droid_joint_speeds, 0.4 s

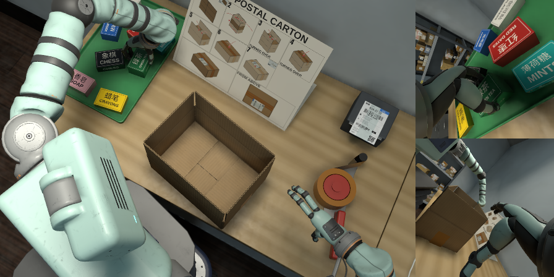R joints 13 74 -12 108 -56 71 86, 387 -253 206, 3 58 -81, 17 80 57, 81, tips 13 -31 88, 18 110 90, 4 111 91. L joints 95 57 -130 78 130 -85 164, 458 410 38, -14 -18 -97, 40 -91 11, 50, tips 13 -8 105, 18 -71 105, 3 -71 105. Torso joints 267. Base. Camera 80 -228 1245, 26 24 -94, 70 -72 1

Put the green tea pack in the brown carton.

[0.00, 0.00, 0.00, 0.00, 0.00, 0.00, 0.00, 0.00, 0.000, 0.000, 0.000, 0.000, 0.000, 0.000, 0.000, 0.000, 0.000, 0.43, 0.24, -0.04, 0.43, 0.01, -0.25, 0.03, 0.55, 0.000, 0.000, 0.000, 0.000, 0.000, 0.000, 0.000, 0.000, 0.000, 0.000, 0.000, 0.000, 0.000]
